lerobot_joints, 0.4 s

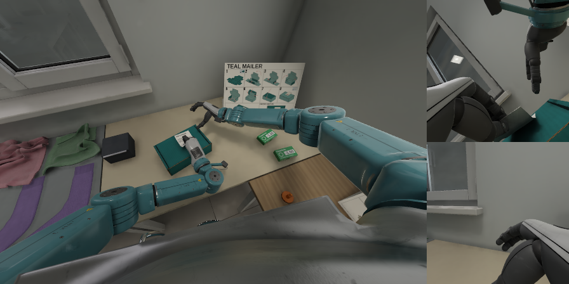R joints 65 25 -95 60 45 9 76, 614 -39 134, 11 75 -65, 95 11 30, 84, tips 15 -3 125, 22 97 125, 4 96 125. L joints 42 -1 -95 71 -46 -103 108, 488 15 117, 74 28 -62, -57 -22 -79, 0, tips 15 -40 123, 21 -50 125, 5 -52 124. Torso joints 378. Base. Head -13 56. Camera 115 -15 643, 55 -12 -83, -22 -98 0
{"right_j1.pos": 65.2, "right_j2.pos": 25.2, "right_j3.pos": -95.5, "right_j4.pos": 60.3, "right_j5.pos": 44.6, "right_j6.pos": 9.4, "right_j7.pos": 75.8, "right_grip.pos": 88, "right_thumb_x.pos": 15.0, "right_thumb_y.pos": -2.7, "right_thumb_z.pos": 124.5, "right_index_x.pos": 21.5, "right_index_y.pos": 96.6, "right_index_z.pos": 125.1, "right_middle_x.pos": 3.8, "right_middle_y.pos": 96.4, "right_middle_z.pos": 125.1, "left_j1.pos": 41.8, "left_j2.pos": -1.1, "left_j3.pos": -94.9, "left_j4.pos": 71.1, "left_j5.pos": -45.5, "left_j6.pos": -103.0, "left_j7.pos": 107.8, "left_grip.pos": 0, "left_thumb_x.pos": 15.3, "left_thumb_y.pos": -40.4, "left_thumb_z.pos": 122.9, "left_index_x.pos": 20.8, "left_index_y.pos": -50.0, "left_index_z.pos": 125.2, "left_middle_x.pos": 4.9, "left_middle_y.pos": -52.3, "left_middle_z.pos": 123.8, "t1.pos": 378.4, "forward.pos": 0.0, "left.pos": 0.0, "turn_left.pos": 0.0, "pan.pos": -12.6, "tilt.pos": 55.6}

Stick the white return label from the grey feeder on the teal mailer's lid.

{"right_j1.pos": 63.8, "right_j2.pos": 16.9, "right_j3.pos": -96.5, "right_j4.pos": 50.8, "right_j5.pos": 44.9, "right_j6.pos": 15.0, "right_j7.pos": 76.5, "right_grip.pos": 88, "right_thumb_x.pos": 15.1, "right_thumb_y.pos": -2.7, "right_thumb_z.pos": 124.5, "right_index_x.pos": 21.5, "right_index_y.pos": 96.8, "right_index_z.pos": 125.0, "right_middle_x.pos": 3.8, "right_middle_y.pos": 96.4, "right_middle_z.pos": 125.0, "left_j1.pos": 37.4, "left_j2.pos": -2.5, "left_j3.pos": -91.5, "left_j4.pos": 67.3, "left_j5.pos": -50.8, "left_j6.pos": -100.1, "left_j7.pos": 108.3, "left_grip.pos": 0, "left_thumb_x.pos": 17.0, "left_thumb_y.pos": -51.5, "left_thumb_z.pos": 118.9, "left_index_x.pos": 19.5, "left_index_y.pos": -39.5, "left_index_z.pos": 120.7, "left_middle_x.pos": 5.0, "left_middle_y.pos": -48.5, "left_middle_z.pos": 121.7, "t1.pos": 378.7, "forward.pos": 0.0, "left.pos": 0.0, "turn_left.pos": 0.0, "pan.pos": -12.6, "tilt.pos": 55.6}
